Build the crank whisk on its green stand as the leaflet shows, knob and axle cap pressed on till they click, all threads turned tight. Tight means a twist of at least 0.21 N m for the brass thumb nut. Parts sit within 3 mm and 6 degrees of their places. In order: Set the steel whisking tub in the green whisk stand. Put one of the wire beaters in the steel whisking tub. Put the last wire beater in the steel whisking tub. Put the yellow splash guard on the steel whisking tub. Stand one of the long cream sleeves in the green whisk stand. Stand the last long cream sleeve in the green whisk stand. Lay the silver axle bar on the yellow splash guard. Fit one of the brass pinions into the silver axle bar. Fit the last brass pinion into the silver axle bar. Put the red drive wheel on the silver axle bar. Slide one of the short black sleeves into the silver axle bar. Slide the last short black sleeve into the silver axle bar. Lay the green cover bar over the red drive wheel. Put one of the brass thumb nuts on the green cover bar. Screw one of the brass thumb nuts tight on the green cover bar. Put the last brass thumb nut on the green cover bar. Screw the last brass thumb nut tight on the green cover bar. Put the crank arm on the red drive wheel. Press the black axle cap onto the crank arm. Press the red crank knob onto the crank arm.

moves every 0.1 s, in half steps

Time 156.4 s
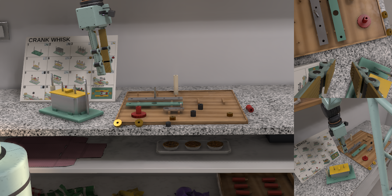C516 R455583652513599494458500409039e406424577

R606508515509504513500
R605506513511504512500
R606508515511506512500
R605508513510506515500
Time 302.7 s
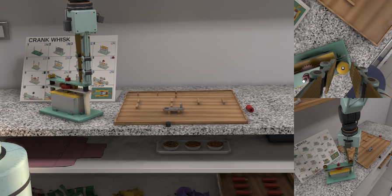C516 R441584622500600500549500413037e398414553

R500500500500420500500
R500500500500420500500
R500500500500420500500
R500500500500420500500
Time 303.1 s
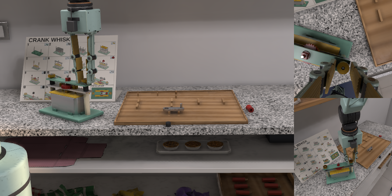C516 R441584622500600500590500457037e398414553

R500500500500420500500
R500500500500418500500
R500500500500418500500
R500500500500418500500
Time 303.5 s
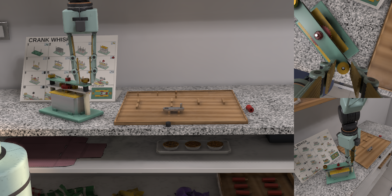C516 R441584622500600500598500517037e398414553

R500500500500418500500
R500500500500418500500
R500500500500418500500
R500500500500418500500
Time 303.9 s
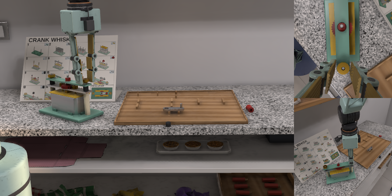C516 R441584622500600499569501572037e397414553

R500500500500418500500
R500500500500420500500
R500500500500420500500
R500500500500420500500
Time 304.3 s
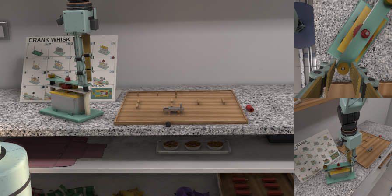C516 R441584622500600499515501599037e397414553

R500500500500422500500
R500500500500422500500
R500500500501422502500
R500500500501422502500
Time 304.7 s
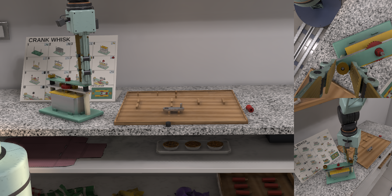C516 R441584622500600500456500590037e397414553

R502500499500444500500
hold
R500500500500496500500
hold
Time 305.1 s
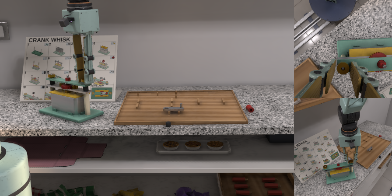C516 R441584622500600500435500576037e397414553

hold
R500500500500502500463
hold
hold
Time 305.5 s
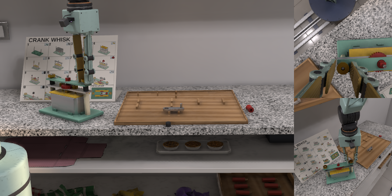C516 R441584622500600500436500576034e397414553

hold
hold
hold
hold
R500500500500524500500
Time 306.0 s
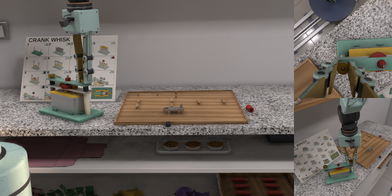C516 R441584622500600500436500576026e397414553

R500500500500558500500
R500500500500576500500
R500500500500580500500
R500500500500580500500
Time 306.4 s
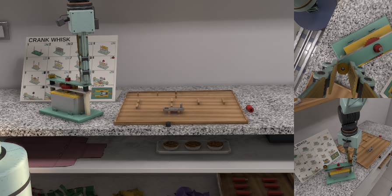C516 R441584622500600500481500598026e397414553

R500500500500580500500
R500500500500580500500
R500500500500580500500
R499500498500580500500
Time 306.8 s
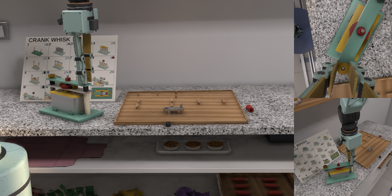C516 R441584622500600500541500591026e398414553

R499500498500580500500
R499500498500580500500
R499500498500580500500
R499500498500580500500
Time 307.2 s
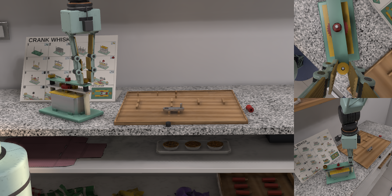C516 R441584622500600500586500551026e398414553

R499500498500580500500
R499500498500580500500
R499500498500580500500
R499500498500580500500
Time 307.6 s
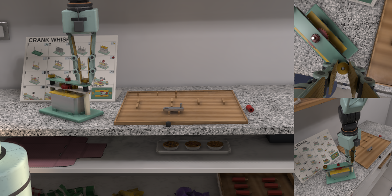C516 R441584622500600500600500493026e397414553

R499500498500578500500
R499500498498580501500
R499500498498580501500
R499500498500580500500
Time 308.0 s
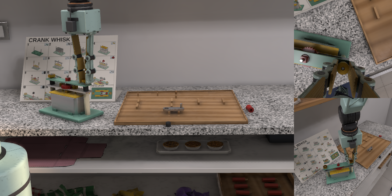C516 R441584622500600500582500443026e398414553

R499500498500580500500
R499500498500580500500
R497500499500580500500
R497500499500580500500
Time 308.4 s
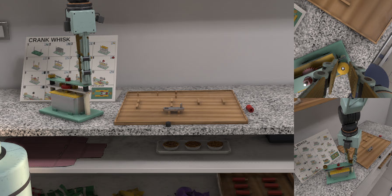C516 R441584622501600500527500404026e397414553

R499500498501580502500
R499500498501580502500
R497500499500580500500
R497500499500580500500
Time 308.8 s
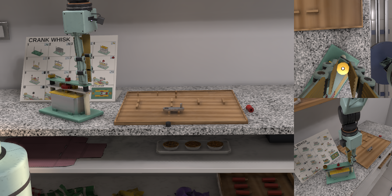C516 R441584622501600500475501403026e397414553

R498500501501580502500
R500500500501580502500
R500498500501580502500
R498498501501580502500
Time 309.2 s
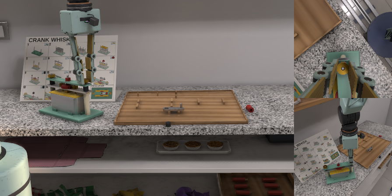C516 R441584622500600500419500441026e397414553

R498498501500580500500
R498498501500580500500
R500498500501580502500
R500498500500580500500
